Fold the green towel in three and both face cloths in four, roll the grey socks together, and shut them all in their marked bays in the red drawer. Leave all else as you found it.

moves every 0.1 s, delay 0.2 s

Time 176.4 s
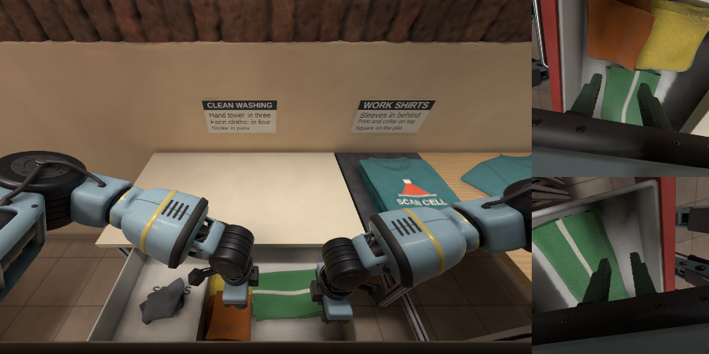C543 R534648282499598482500482402026e603560296 L478640294500600495501505600049e406551302 E500544

R488491472491500500492 L452470506502500501500
R488491472492500500500 L452471505
R488491473492500500492 L453471506501500500500
R488491473492500500500 L453470506502500501500e459481459
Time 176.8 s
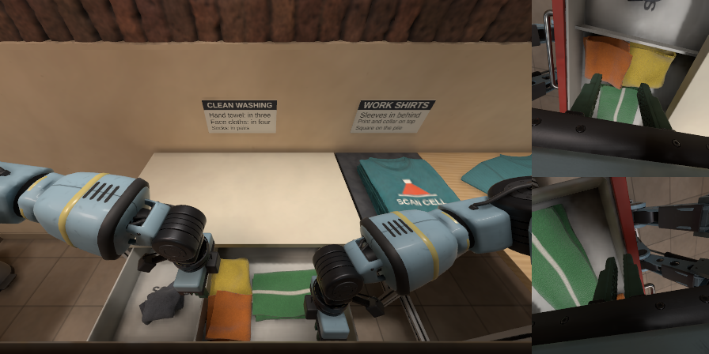C543 R530645271500596472500472404008e600562297 L460628297500600498501502600049e389543294 E500544

R489492475492500500500 L456472505e464484459
R493495484495500500500 L473483503
L490495502500500500500
hold
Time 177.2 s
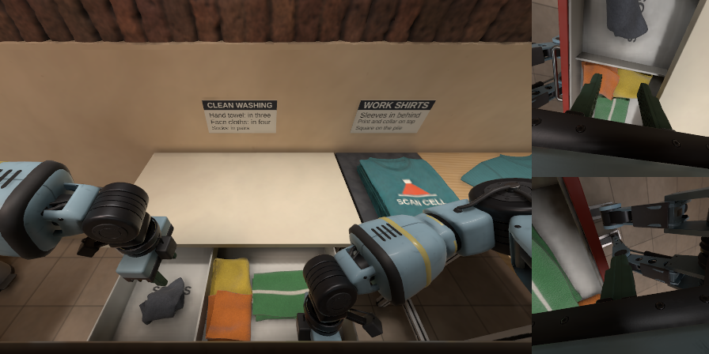C543 R524641259500592460500460408000e595565299 L439615299500600500501500600049e369535274 E500544

hold
hold
hold
hold
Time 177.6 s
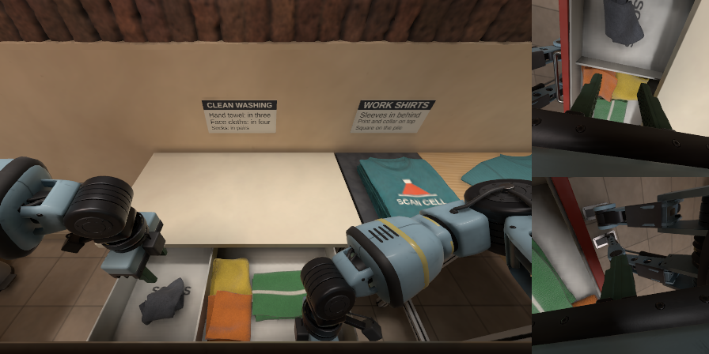C543 R524641258500591460500460409000e595565299 L438614299500600500501500600049e369535274 E500544

L500500500
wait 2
R500515493501500500500
R499529488503500500500
R499534489504500500500
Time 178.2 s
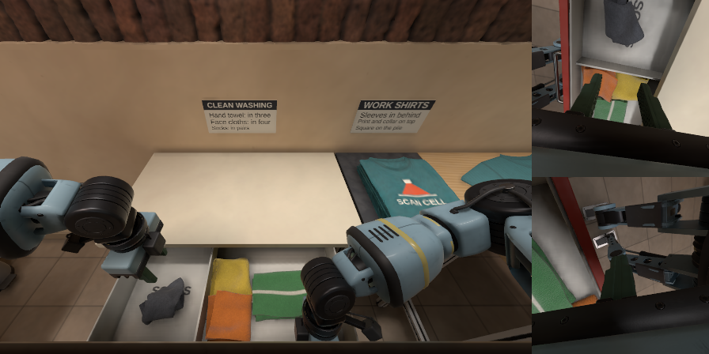C543 R524643258500592460500460408000e595566299 L438614299500600500501500600049e369535274 E500544

R499531495505500500500
R500530500505500500500e492514497
R500527502505500500500
R500517502
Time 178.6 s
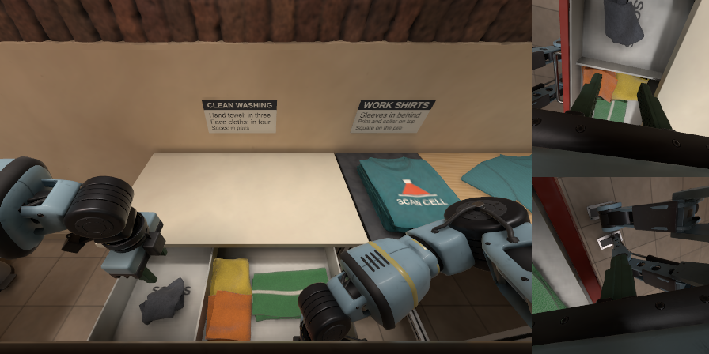C543 R524657255500594466500466406000e591575297 L438614299500600500501500600049e369535274 E500544

hold
R500500501501500500500
hold
hold
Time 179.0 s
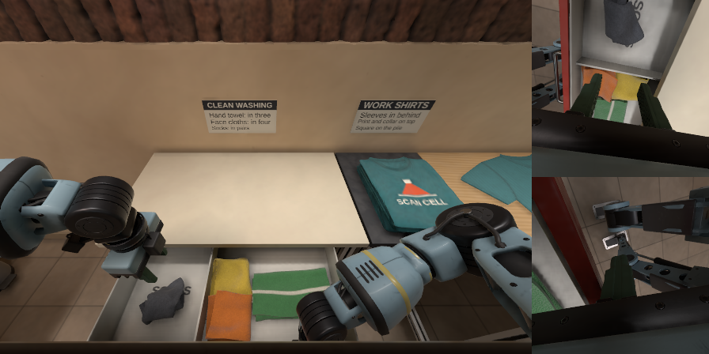C543 R524661255500595468500468405000e590577296 L438614299500600500501500600049e369535274 E500544

R500500509503500500500
R500500518506500500500
R501500523508500500500
R501500528510500500500
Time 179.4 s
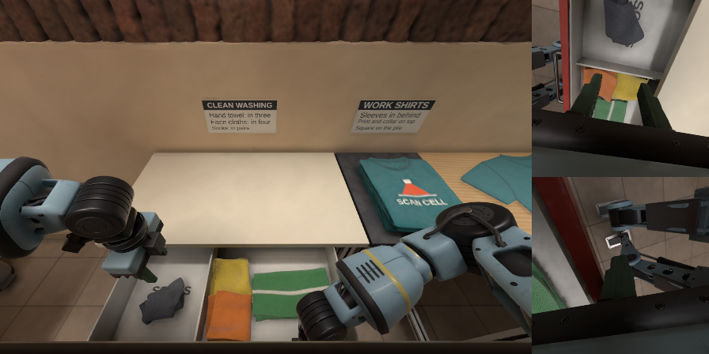C543 R524661258500596472500472404000e590577297 L438614299500600500501500600049e369535274 E500544

R500500539514500500500
R500500550519500500500
R500499556522500500500e497488505
R500499556522500500500e496490505
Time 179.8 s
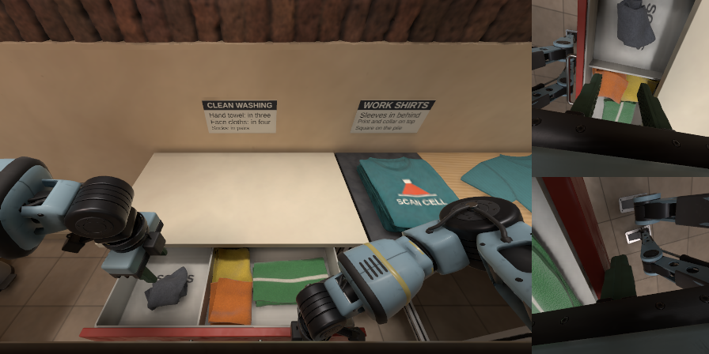C543 R524662274500600493500493400000e591573298 L438614299500600500501500600049e369535274 E500544

R500499554521500500500e497494504
R500499552520500500500e497497502
R500499550519500500500e497498502
R500498550518500500500e496498501
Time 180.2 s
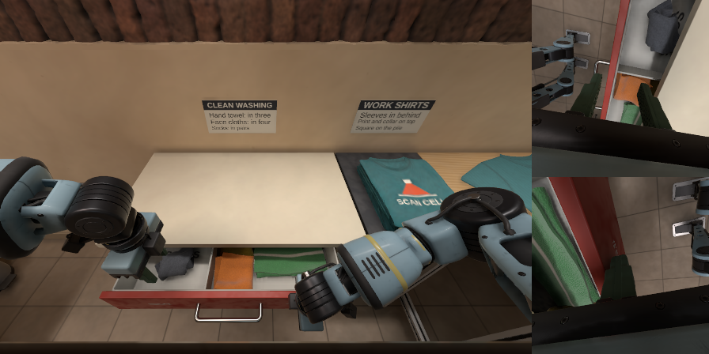C543 R524662296500597524500524403000e590570299 L438614299500600500501500600049e369535274 E500544

R500499548517501500500e495500501
R500498546516500500500
R500499537512500500500
R500499526507500500500 L500500500
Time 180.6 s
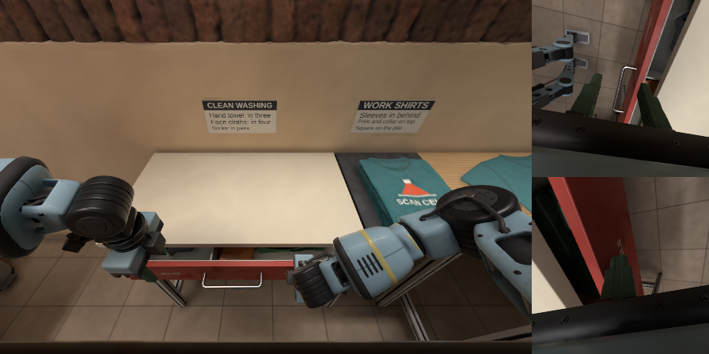C543 R524662315500589545500545411000e588570300 L438614299500600500501500600049e369535274 E500544

R500499518
R500499514
R500499513
R500500512
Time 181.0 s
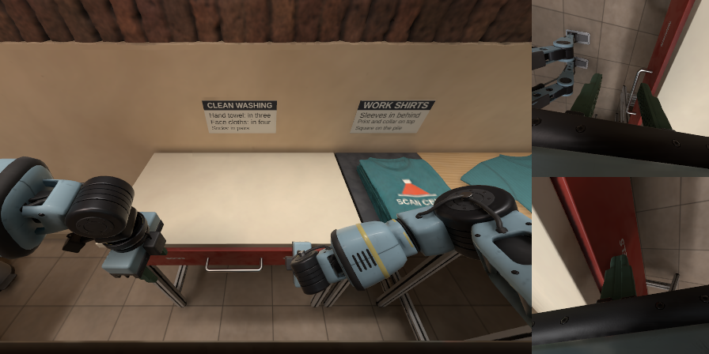C543 R524662326500585552500552415000e587570300 L438614299500600500501500600049e369535274 E500544

R500500508
hold
hold
hold
